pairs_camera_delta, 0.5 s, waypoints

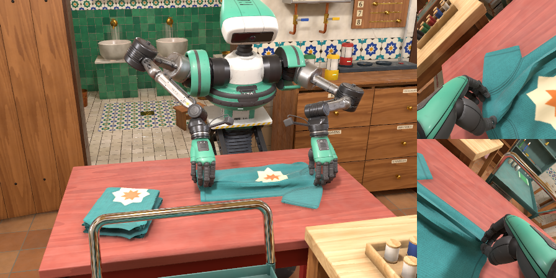R 0 135 1308, 1 92 39, 16 38 -91, 0, tips 15 44 122, 19 59 125, 4 57 125, -12 53 122, -28 54 109. L 354 126 1363, -2 83 55, -16 -55 82, 39, tips 15 -20 124, 21 -74 126, 4 -74 125, -12 -74 122, -28 -76 109. Base. Camera 644, -1 -93 -36

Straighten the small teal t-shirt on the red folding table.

R: position x=+0 y=+0 z=+0 thumb thumb_x=+3 thumb_y=+22 thumb_z=-11 index index_x=+0 index_y=-17 index_z=-7 middle middle_x=+0 middle_y=-8 middle_z=-3 ring ring_x=+0 ring_y=+0 ring_z=+0 little little_x=+0 little_y=+1 little_z=+0 | L: position x=+0 y=+6 z=+3 rotation rx=+1.5 ry=+0.0 rz=+0.0 grip=+2 thumb thumb_x=+0 thumb_y=+0 thumb_z=+0 index index_x=+0 index_y=-1 index_z=+0 middle middle_x=+0 middle_y=-1 middle_z=+0 ring ring_x=+0 ring_y=-1 ring_z=+0 little little_x=+0 little_y=+0 little_z=+0
